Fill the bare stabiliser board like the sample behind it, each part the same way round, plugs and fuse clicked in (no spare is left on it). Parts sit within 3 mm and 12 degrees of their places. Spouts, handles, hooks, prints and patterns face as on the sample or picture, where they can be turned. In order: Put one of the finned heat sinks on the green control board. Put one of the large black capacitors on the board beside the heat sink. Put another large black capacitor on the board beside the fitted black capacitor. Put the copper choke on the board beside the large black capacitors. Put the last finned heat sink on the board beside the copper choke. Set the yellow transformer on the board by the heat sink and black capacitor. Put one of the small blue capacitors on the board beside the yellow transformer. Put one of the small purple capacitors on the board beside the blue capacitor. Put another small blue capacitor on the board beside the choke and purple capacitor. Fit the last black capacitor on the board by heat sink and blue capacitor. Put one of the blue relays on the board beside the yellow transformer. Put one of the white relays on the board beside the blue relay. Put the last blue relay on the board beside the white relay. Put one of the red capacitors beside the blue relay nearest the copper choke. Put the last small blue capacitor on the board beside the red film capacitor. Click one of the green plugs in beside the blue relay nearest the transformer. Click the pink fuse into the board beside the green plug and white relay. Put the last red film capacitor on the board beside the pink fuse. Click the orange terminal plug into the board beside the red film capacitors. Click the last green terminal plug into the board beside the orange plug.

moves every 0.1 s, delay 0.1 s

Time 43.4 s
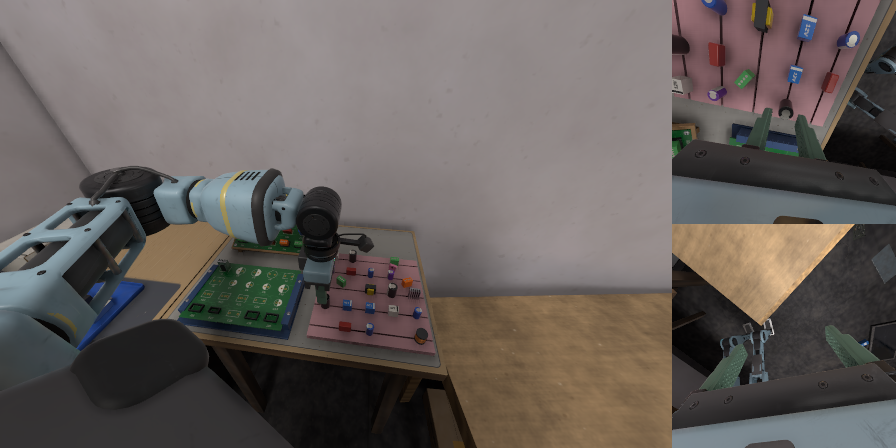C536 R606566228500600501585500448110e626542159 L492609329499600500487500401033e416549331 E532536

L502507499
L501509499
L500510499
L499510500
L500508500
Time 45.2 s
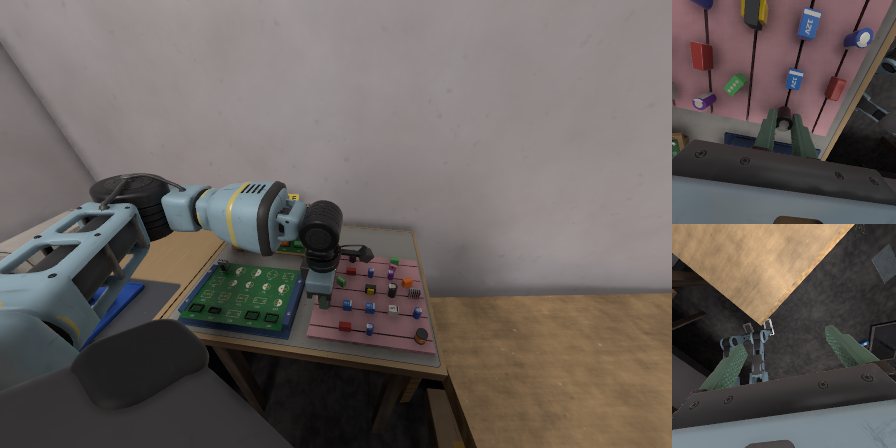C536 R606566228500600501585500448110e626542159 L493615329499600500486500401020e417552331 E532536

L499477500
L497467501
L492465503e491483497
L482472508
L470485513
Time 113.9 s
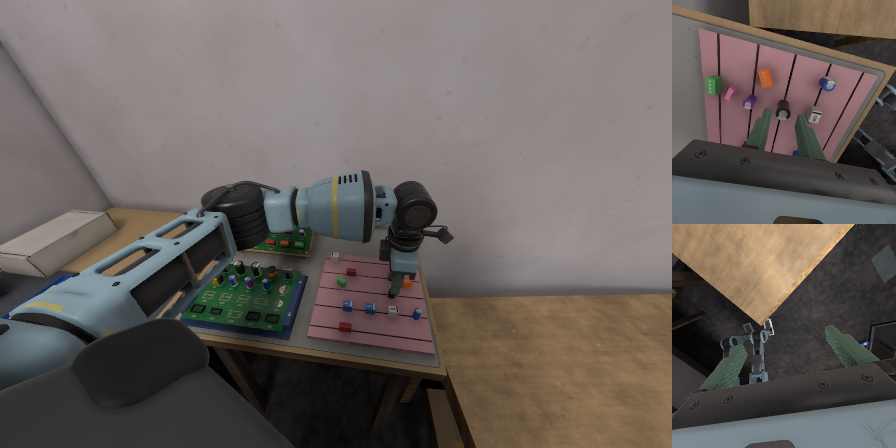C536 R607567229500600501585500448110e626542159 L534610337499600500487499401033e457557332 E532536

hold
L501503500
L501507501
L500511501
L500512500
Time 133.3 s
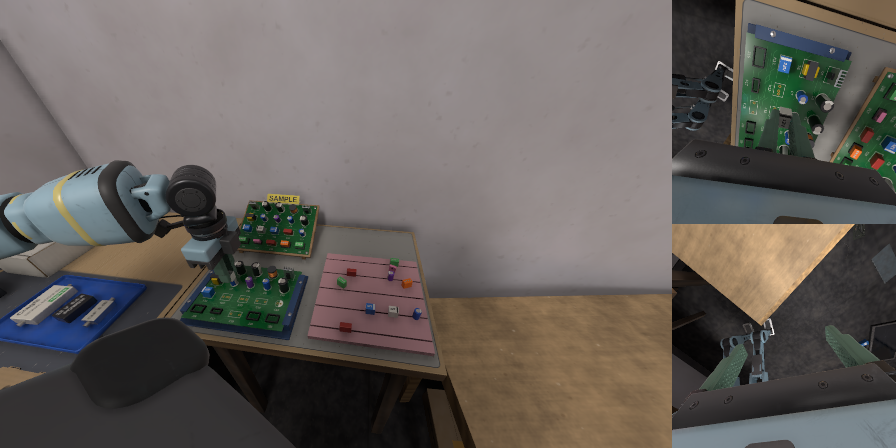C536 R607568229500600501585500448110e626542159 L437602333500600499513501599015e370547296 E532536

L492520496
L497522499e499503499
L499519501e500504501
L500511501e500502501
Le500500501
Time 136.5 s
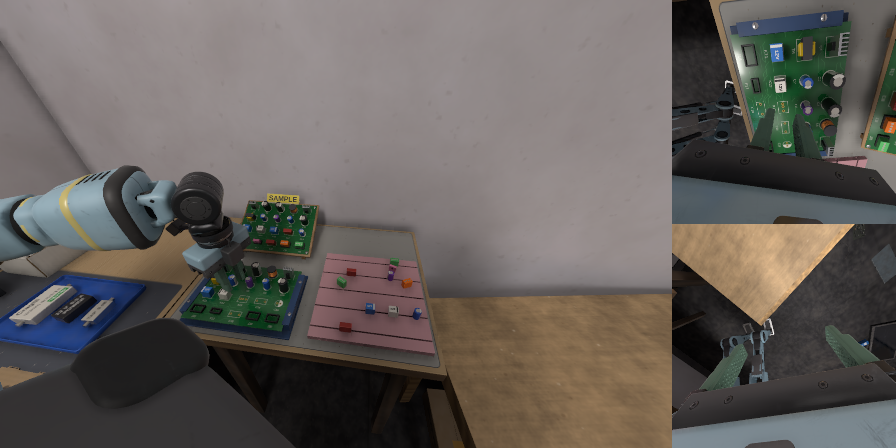C536 R607567229500600501585500448110e626542159 L445603331500600499551501586027e373549301 E532536

L545501496500547500500
L545499496500547500500
L545500496500547500500
L544501497500547500500
L544501496500547500500
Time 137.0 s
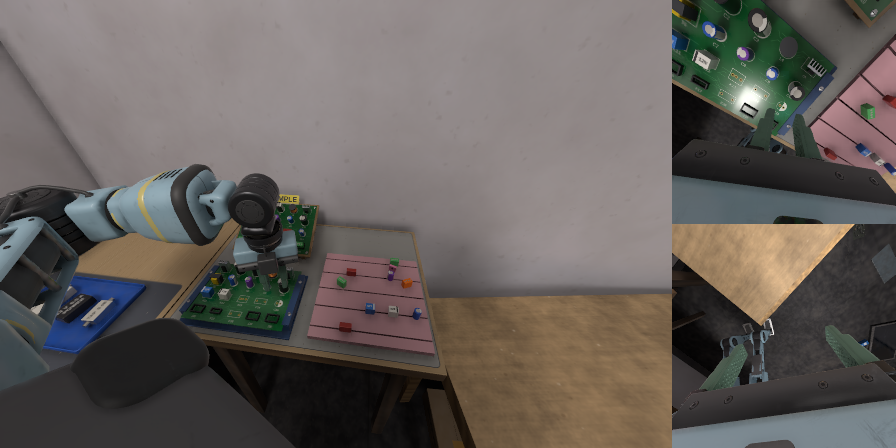C536 R607567229500600501585500448110e626542159 L469603330499600500599501516027e391552318 E532536

L545500496500547500500e541503522
L545500496500547500500e544500520
L544500496500547500500e543501516
L544500496500548500500e543503513
R500500500 L545499496500548499500e543500511
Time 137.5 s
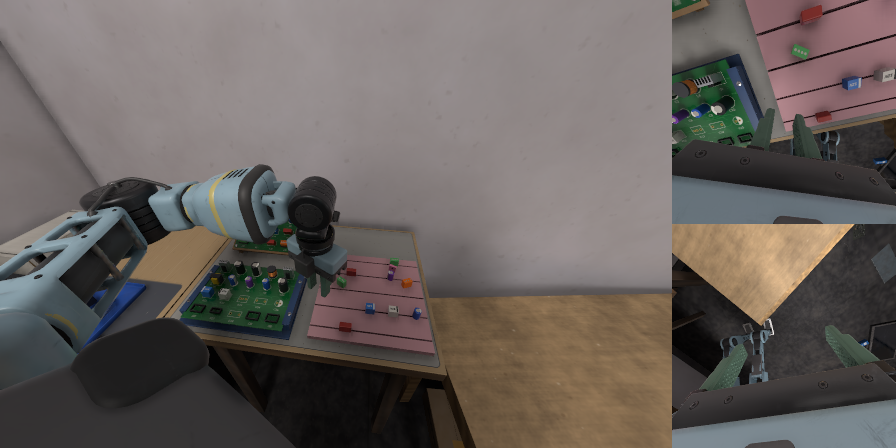C536 R607568229500600501585500448110e626543159 L492604328499600500576501435027e414555330 E532536

L544502496500547500500e544499509
L544502496500546500500
L539508497500542499500
L532516497500535499500
L521518498500523500500
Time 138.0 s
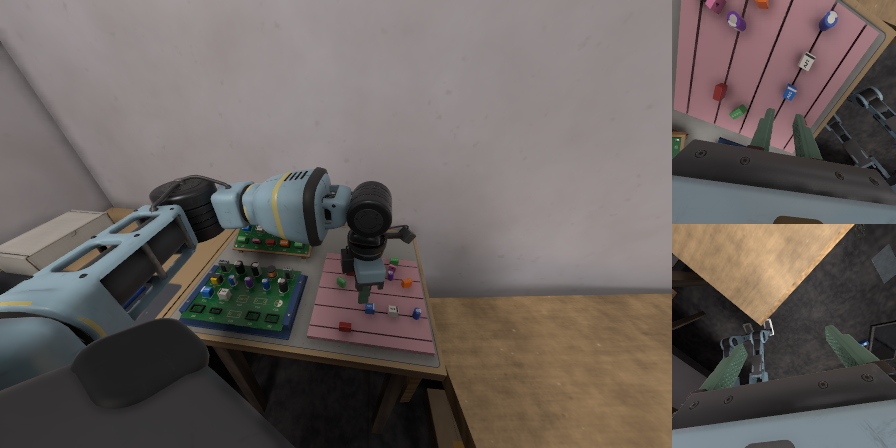C536 R607567228500600501585500448110e626542159 L515606326500600500503500400027e437555334 E532536

L511515499501513500500
L504509500
hold
L500500500
hold
hold
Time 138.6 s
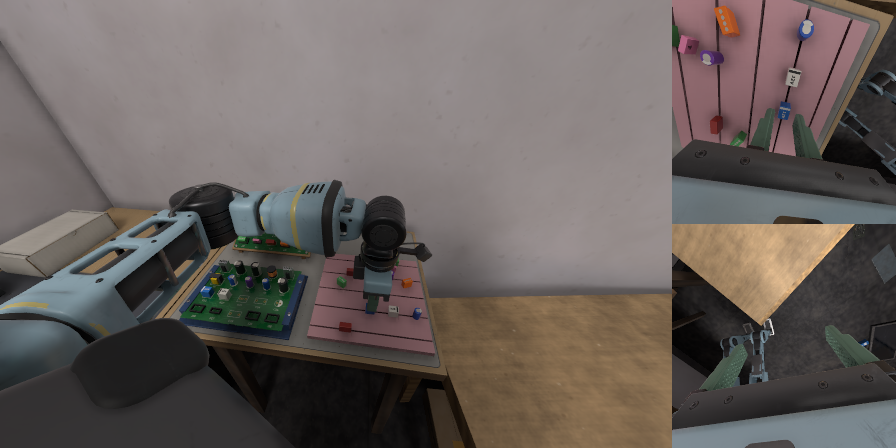C536 R607567228500600501585500448110e626542159 L519611326500600500486500401027e443558334 E532536

L499504500
L499508500
L499511500
L500512500
L500511500
L500509500
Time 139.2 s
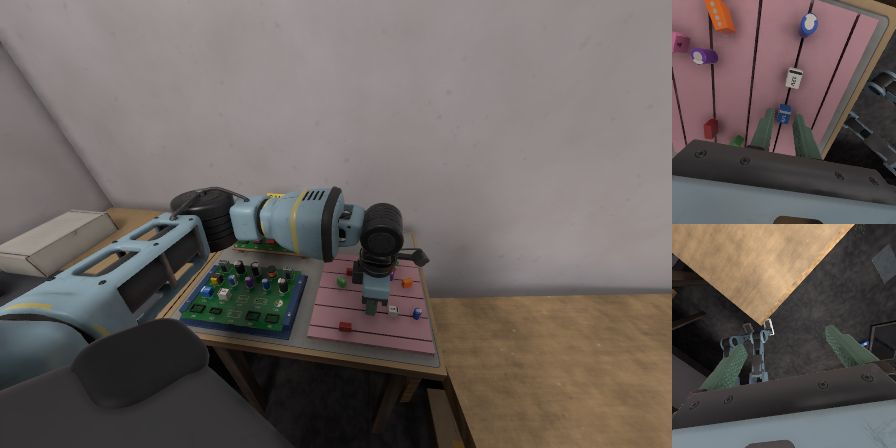C536 R607567228500600501585500448110e626542159 L519615326500600500486500401027e443560333 E532536

hold
L500503500
L500501500
L500501500500500500481
hold
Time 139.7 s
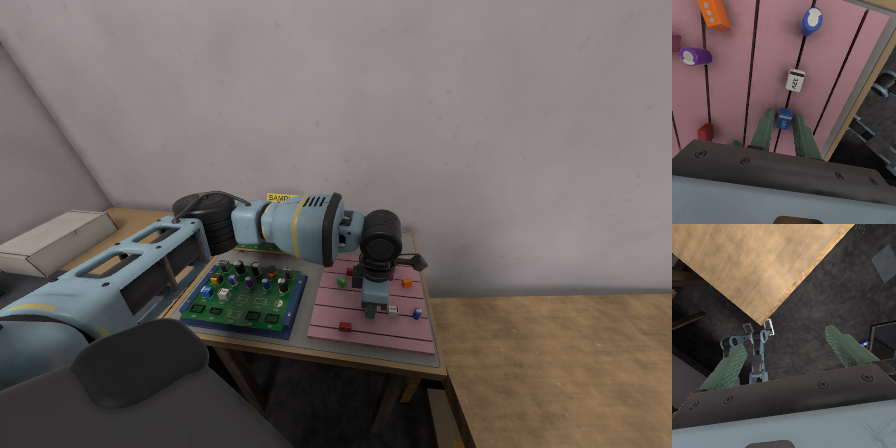C536 R607567228500600501585500448110e626542159 L519618326500600500486500401026e443561333 E532536

hold
hold
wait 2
L500489500
L499477500
L495467500e495481502
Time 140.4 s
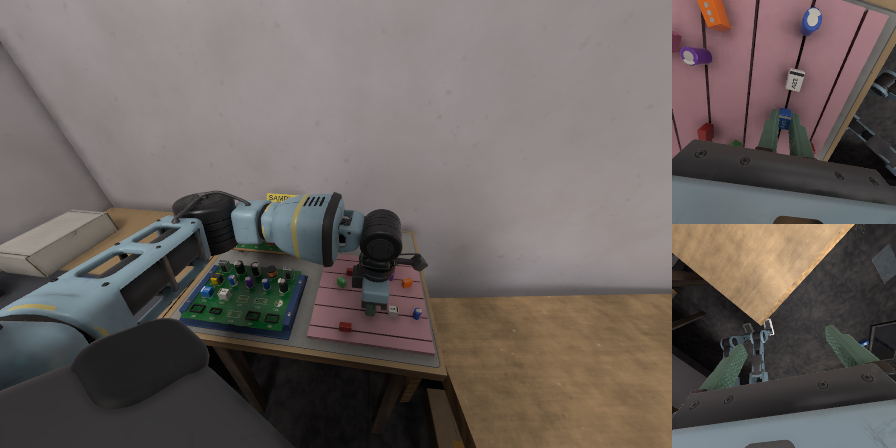C536 R607567228500600501585500448110e626542159 L519616326500600500486500401015e443561333 E532536

L488464501
L475472502
L463485503499500500500
L454493504
L450498504
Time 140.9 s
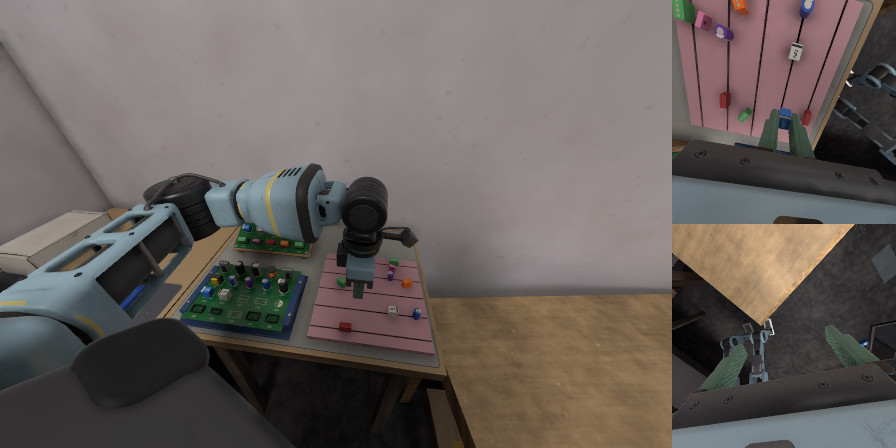C536 R607568229500600501585501448110e626542159 L509602326500600500487500401015e433554334 E532536

L449500504
L449500504e448495485
L449500504
L449500504
L449500504
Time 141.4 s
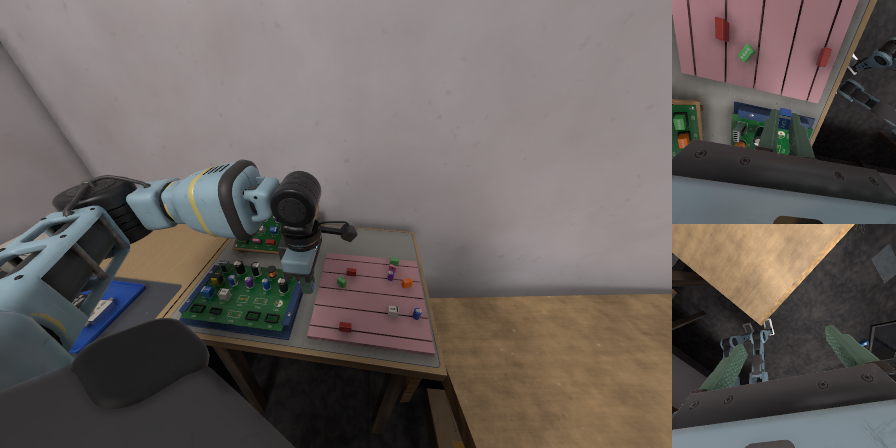C536 R607567228500600501585500448110e626542159 L482601328501600500487500401015e405552327 E532536

L449500504
L449500504
L450500504
L457500503
L466503502
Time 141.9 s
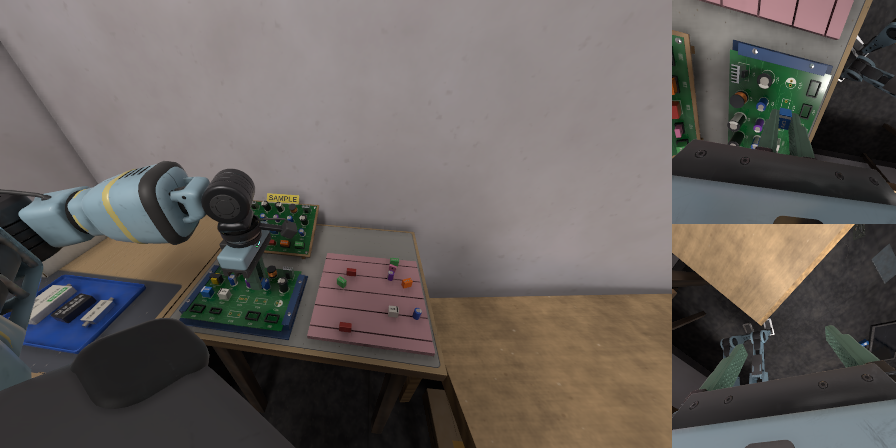C536 R607567228500600501585500448110e626542159 L455601330501600499487499401015e381550310 E532536

L480511502
L491519501
L498522501
L500519500
L500511500
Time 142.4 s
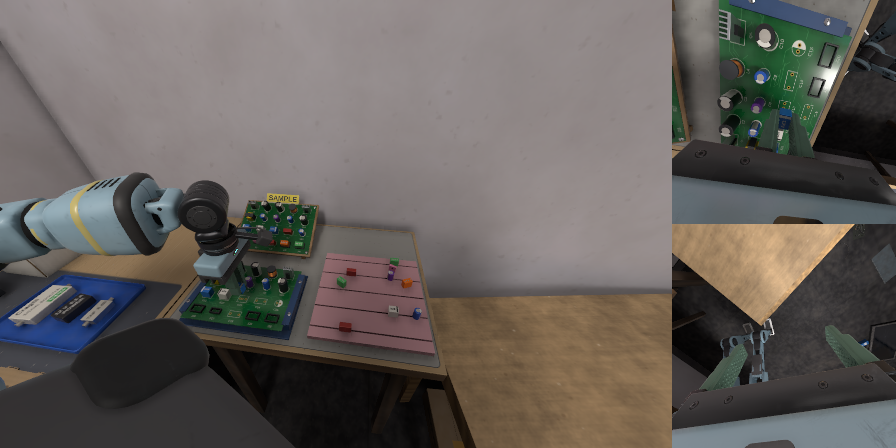C536 R607567228500600501585500448110e626542159 L445608331501600499487499401015e374550302 E532536

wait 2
L500500500
hold
L499501500
L499503500
L499504500
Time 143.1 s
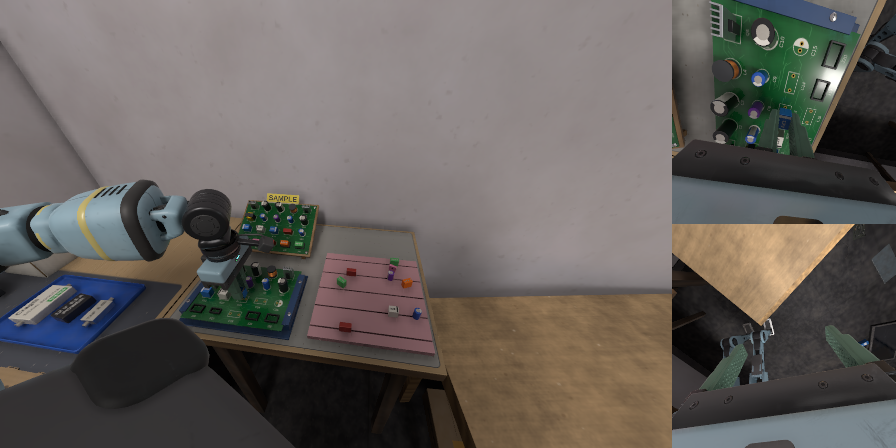C536 R607567228500600501585500448110e626542159 L445611331501600499487499401015e374550302 E532536

L499505500
L500505500
L500504500
L500504500
L500504500
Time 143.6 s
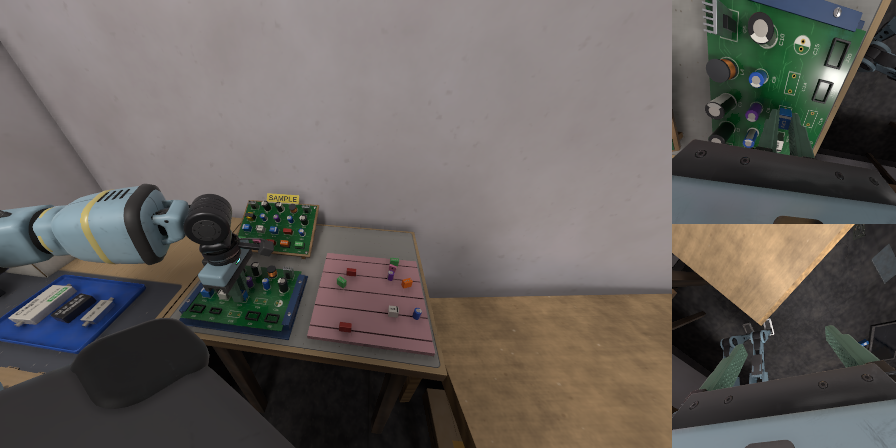C536 R607567228500600501585500448110e626542159 L445614331501600499487499401015e374550302 E532536

L500503500
hold
hold
L500501500500500500510
L500501500500500500507
hold
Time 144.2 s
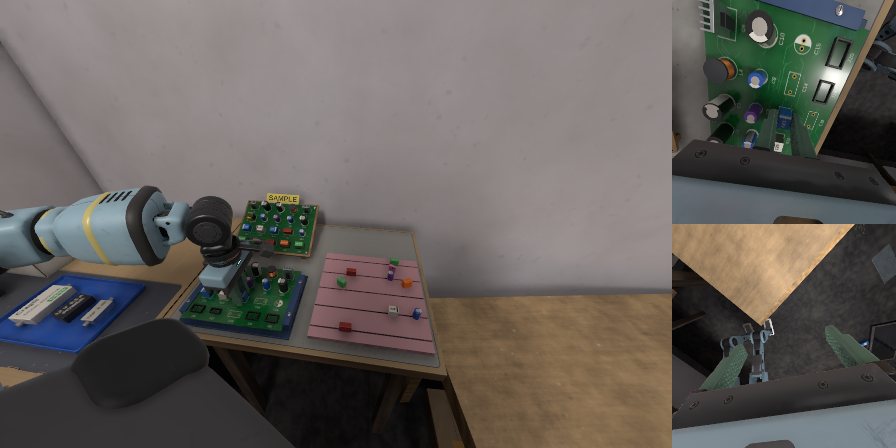C536 R607567228500600501585500448110e626542159 L445615331501600499487499401023e374550302 E532536

hold
L500494500
L500483500
L503475499
L507473498
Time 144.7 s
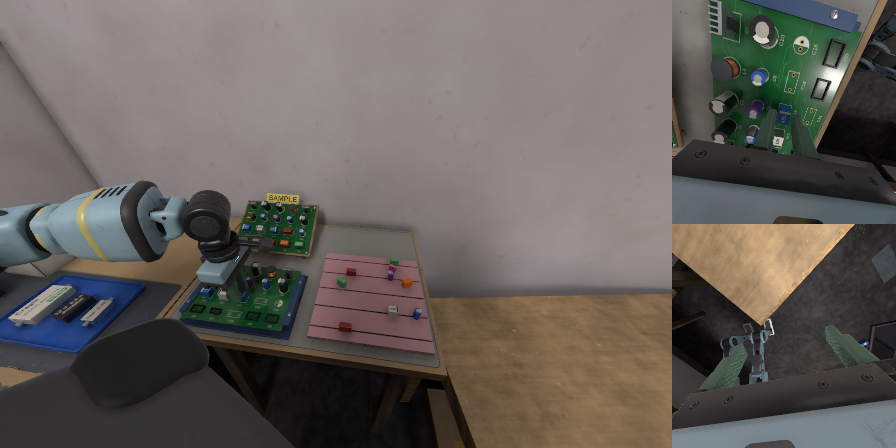C536 R607567228500600501585500448110e626542159 L445610331501600499487499401022e374550302 E532536

L517479495
L530490492
L540498490e528503530
L545501488e536504533
L547500488e540504533
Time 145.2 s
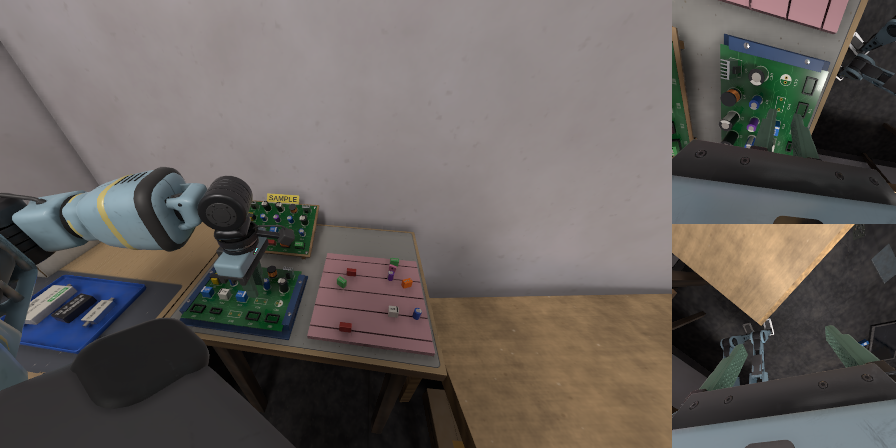C536 R607567229500600501585500448110e626542159 L459604327500600499487499401022e381551310 E532536

L547501487e544505531
L547500487e545504528
L547500487
L547501486
L547501487
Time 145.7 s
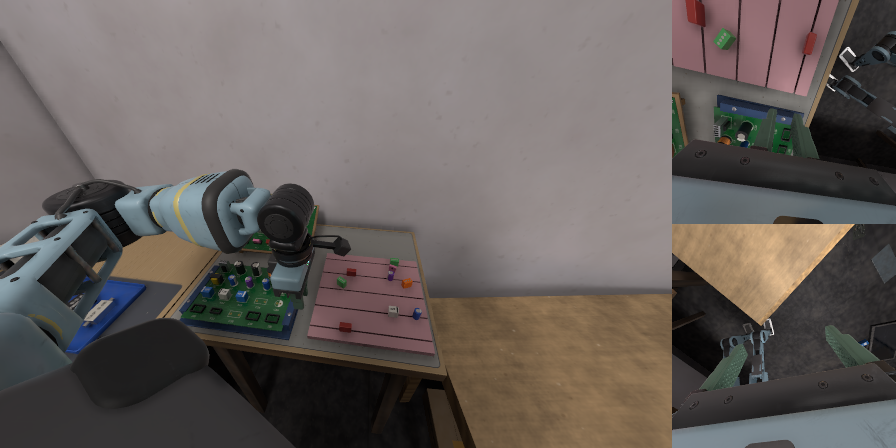C536 R607567229500600501585500448110e626542159 L484604320500600500487500401022e405553326 E532536

L544505488
L539513489
L529518491e532507505
L517518495
L508512499
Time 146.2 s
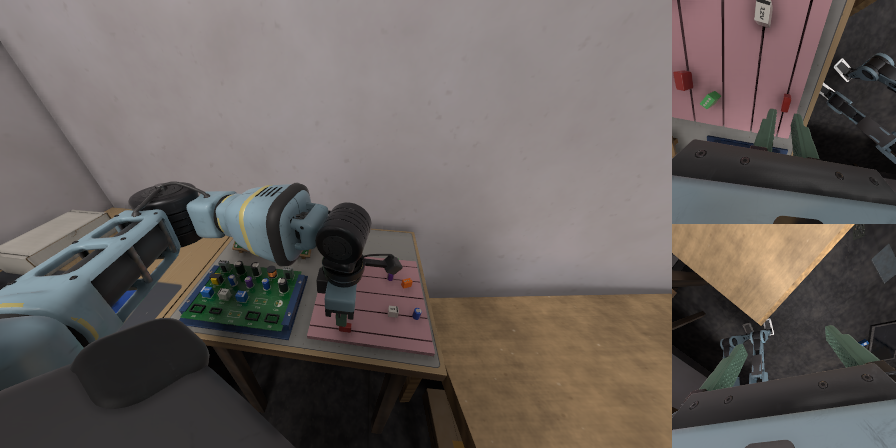C536 R607567228500600501585500448110e626542159 L504610315499600500487500401022e429557333 E532536

L502506499
hold
hold
hold
L499503500
L499508499
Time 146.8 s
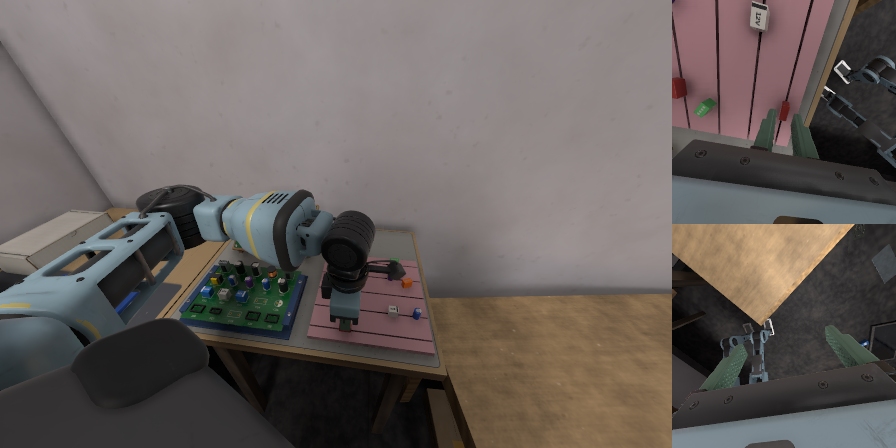C536 R607567228500600501585500448110e626542159 L504612315500600500487500401022e430558333 E532536

L499511499
L500512500
L500511500
L500508500
L500504500
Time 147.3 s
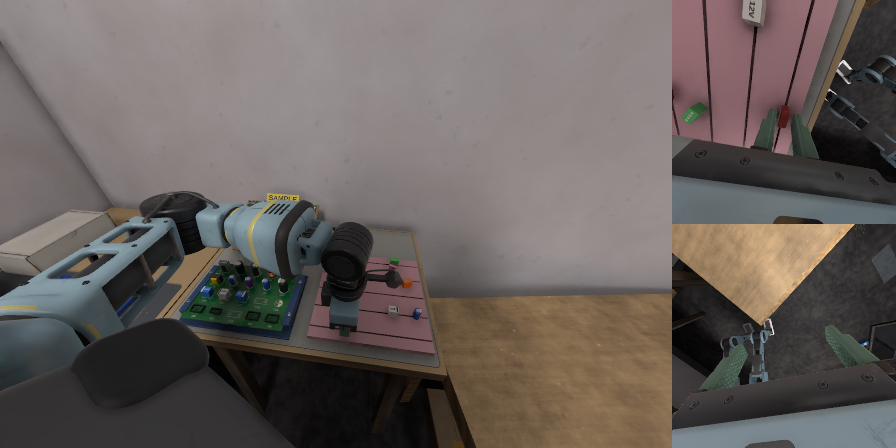C536 R607567228500600501585500448110e626542159 L504617314500600500487500401022e430561333 E532536

L500502500
hold
hold
L500500500500500500478
hold
hold
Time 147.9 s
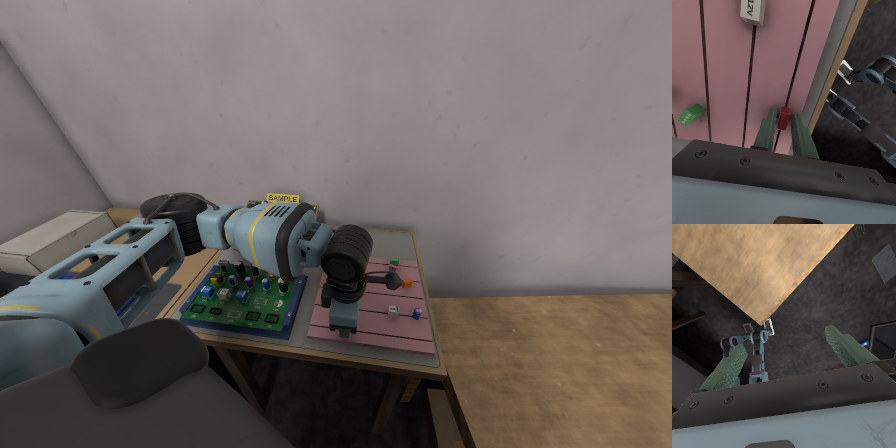C536 R607567228500600501585500448110e626542159 L504618314500600500487500401019e430562333 E532536

hold
hold
hold
L500490500
L499478500
L495467502
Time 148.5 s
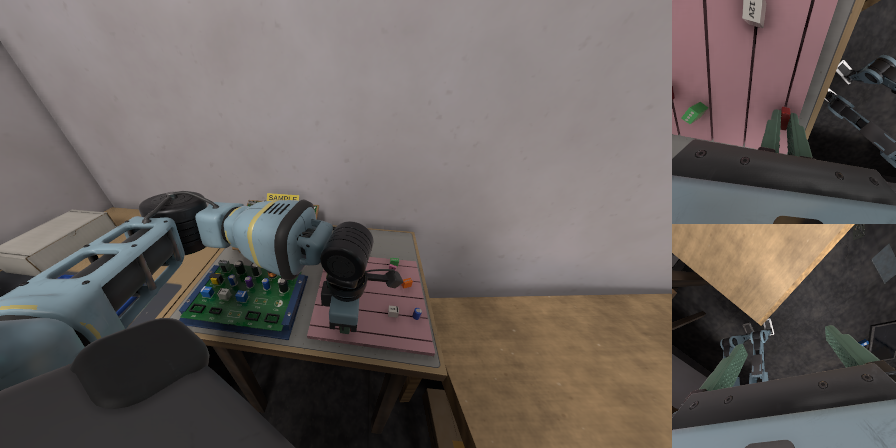C536 R607567228500600501585500448110e626542159 L504615314500600500487500401011e430561333 E532536

L489463504
L477472507
L465484511e463488493
L457493514e453491488
L453498515
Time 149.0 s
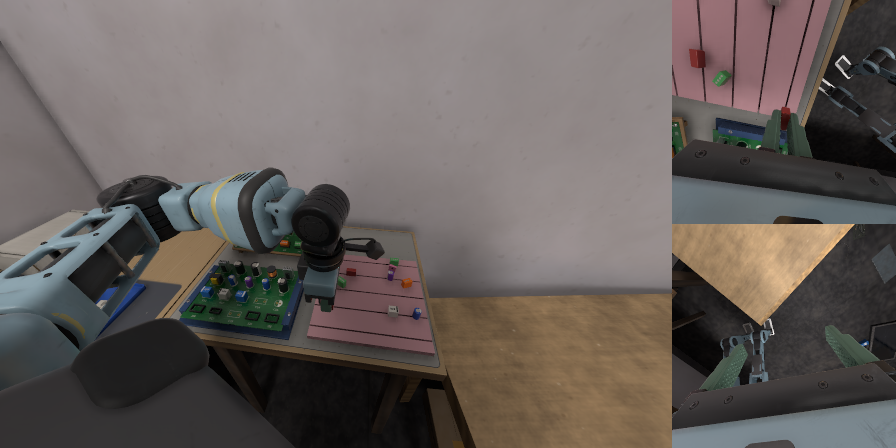C536 R607567229500600501585501448110e626542159 L493602318500600500487500401011e420554332 E532536

L452501515
L452501515
L452500515
L453500514
L460501512
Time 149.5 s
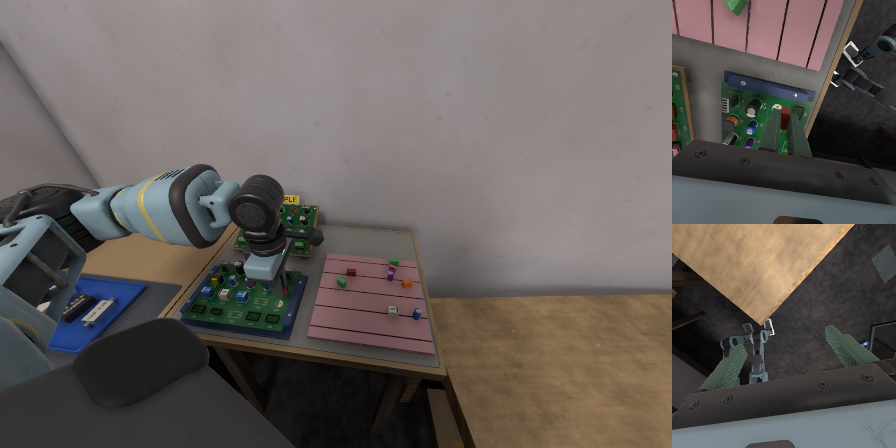C536 R607568229500600501585500448110e626542159 L467602326501600499487500401011e393552320 E532536

L469503510
L481511506
L491519503
L498521501
L500519501
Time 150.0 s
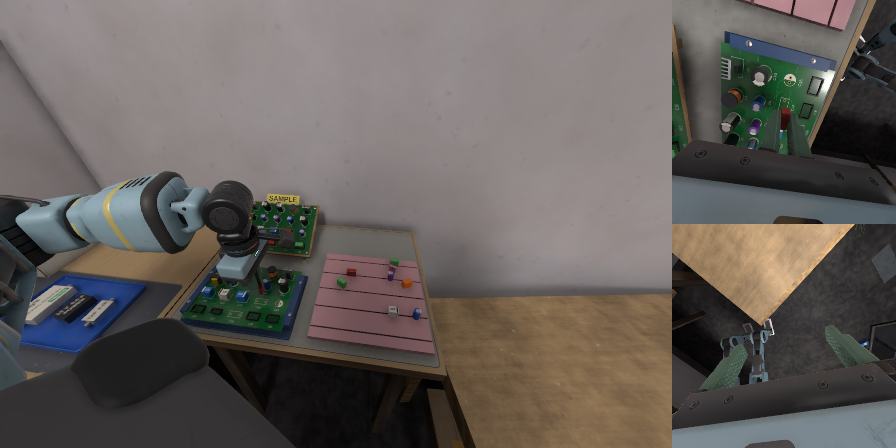C536 R607568229500600501585500448110e626542159 L456608329501600499487499401011e381551310 E532536

L500511500
hold
hold
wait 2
L500502500
L499503501
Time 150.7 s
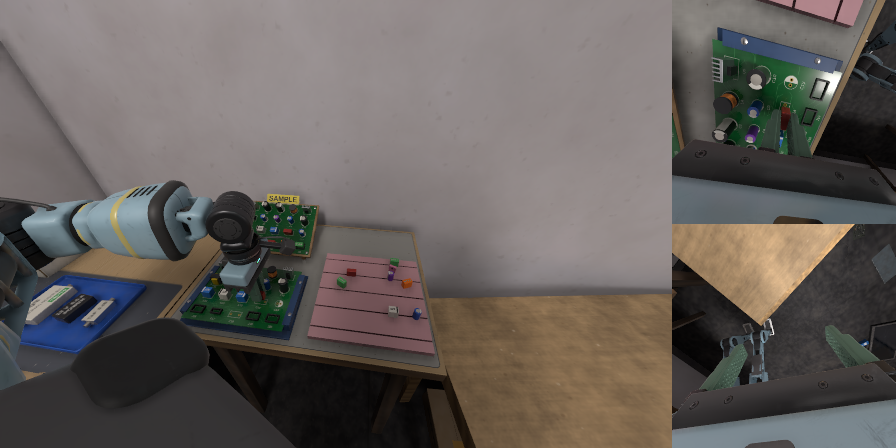C536 R607568229500600501585500448110e626542159 L456611329501600499487499401011e381553310 E532536

L499504501
L500504500
L500505500
L500505500
L500504500
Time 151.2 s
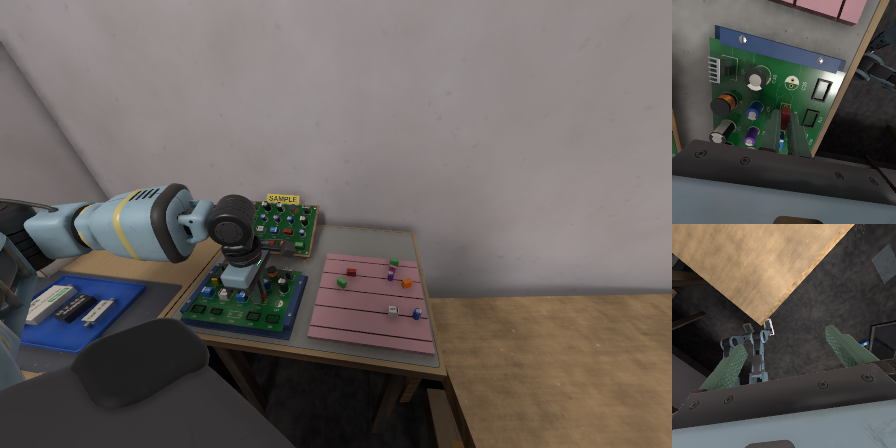C536 R607568229500600501585500448110e626542159 L456613329501600499487499401011e381553310 E532536

L500504500
hold
hold
hold
L500500500499500500510
L500500500500500500507
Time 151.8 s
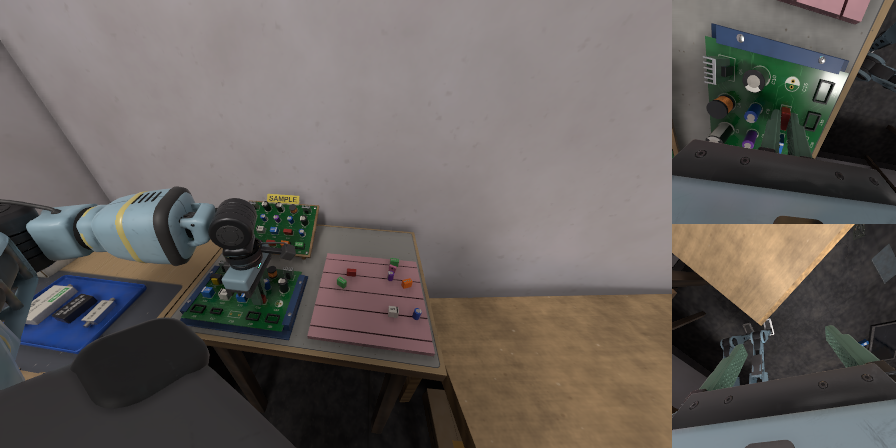C536 R607568229500600501585500448110e626542159 L455615329501600499487499401011e381553310 E532536

hold
L500500500500500500500
L500494500
L500484500
L503476499
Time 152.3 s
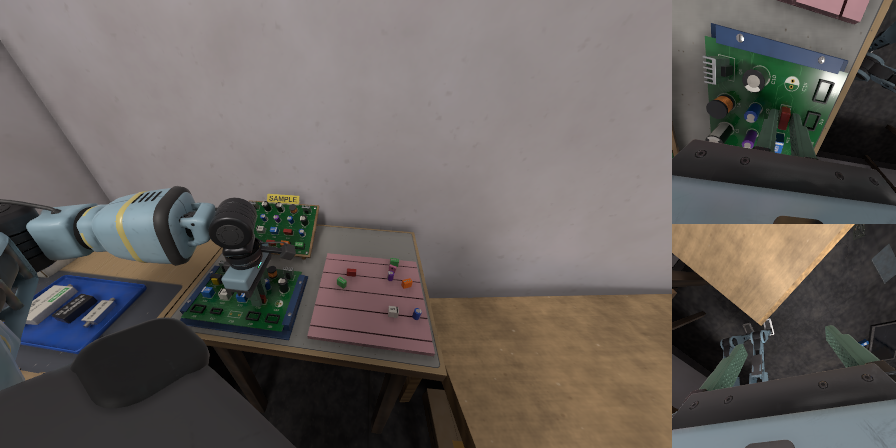C536 R607568229500600501585500448110e626542159 L456613329501600499487499401018e381553310 E532536

L508474499
L519480498500500500509e514495514
L533491497e526499523
L544498496
L550500496
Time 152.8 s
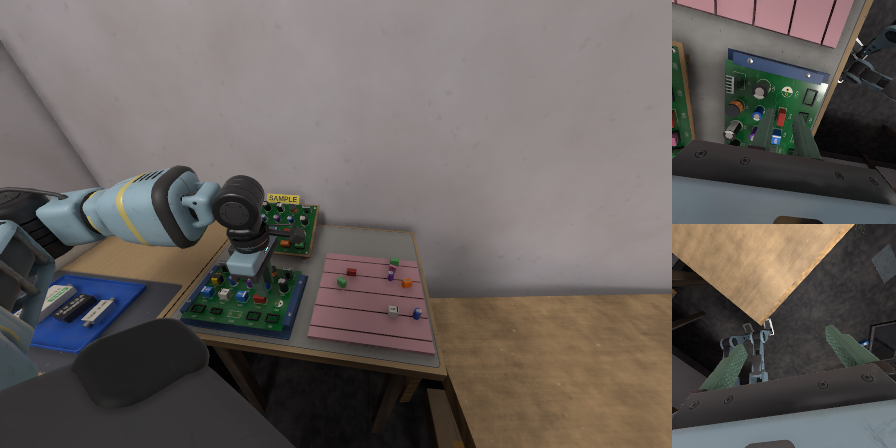C536 R607567229500600501585500448110e626542159 L463604328501600499487499401027e388551316 E532536

L553500495
L553500495
L553500495e552502521
L553500495e553499517
L552500495
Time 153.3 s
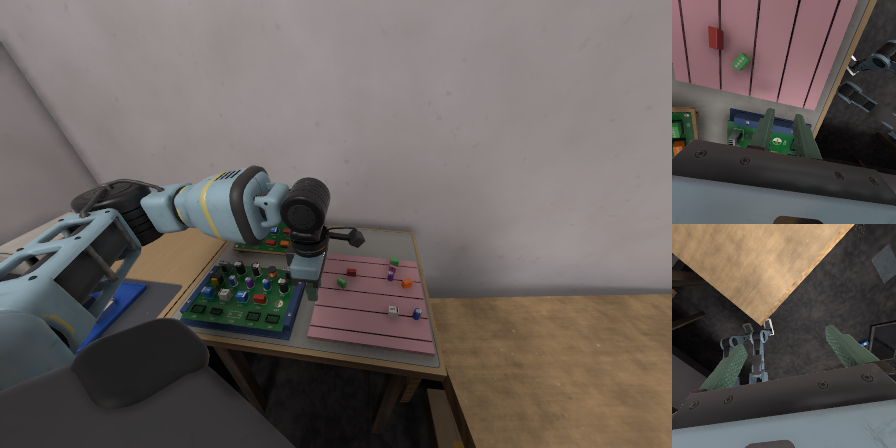C536 R607567228500600501585500448110e626542159 L491603326500600499487499401027e414554330 E532536

L553500495
L552501495
L552500495
L552500495
L552501495500501500500
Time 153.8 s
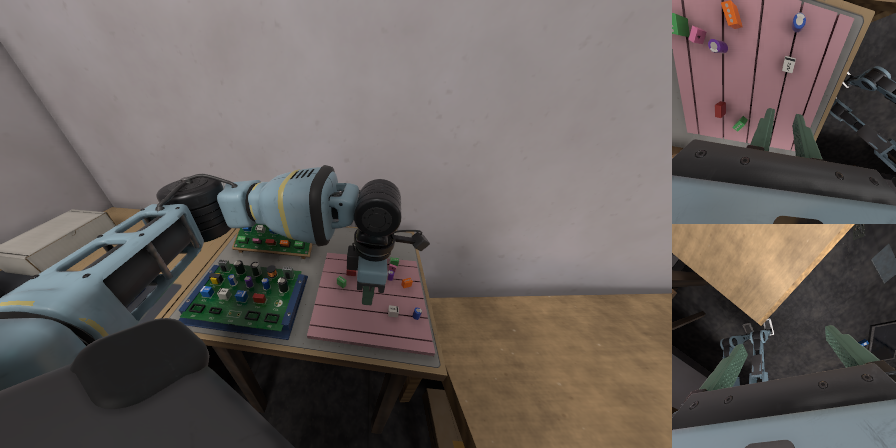C536 R607567228500600501585500448110e626542159 L519603324499600499487499401027e443554334 E532536

L549506495e547498491
L543514496
L532518497
L518519498
L508513500
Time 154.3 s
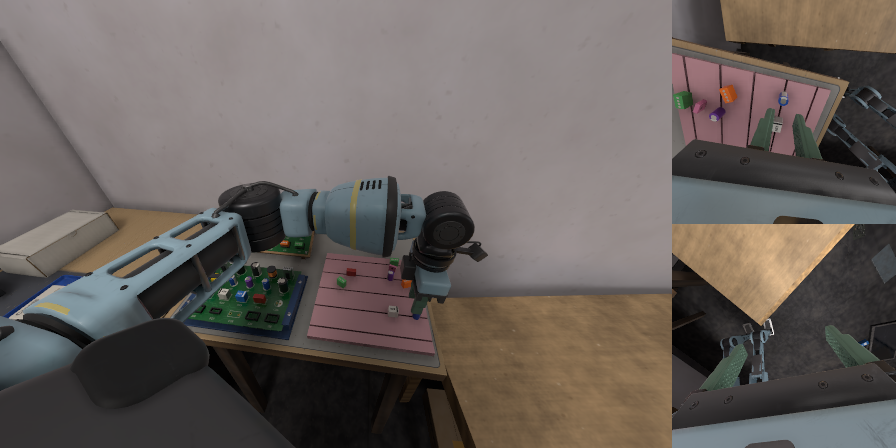C536 R607567229500600501585500448110e626542159 L543608322499600499486499401027e467556329 E532536

hold
L501502500
hold
hold
L499503501
